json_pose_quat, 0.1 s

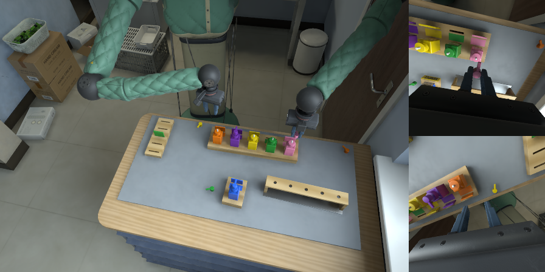R 541 63 182, 1 0 -100, -38 -92 0, 36. L 682 415 194, 0 0 -100, 24 97 0, 18. Base. Camera 1351 107 1159, -56 -6 -82, -3 100 -5
{"right": {"position": [0.541, 0.063, 0.182], "rotation": [0.001, -0.981, 0.196, -0.002], "gripper": 0.036}, "left": {"position": [0.682, 0.415, 0.194], "rotation": [0.002, 0.122, 0.993, 0.001], "gripper": 0.018}, "base": [0.000, 0.000, 0.000]}

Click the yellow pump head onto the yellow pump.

{"right": {"position": [0.512, 0.024, 0.142], "rotation": [0.001, -0.974, 0.226, -0.002]}, "left": {"position": [0.672, 0.414, 0.161], "rotation": [-0.002, 0.095, 0.995, -0.002], "gripper": 0.009}}
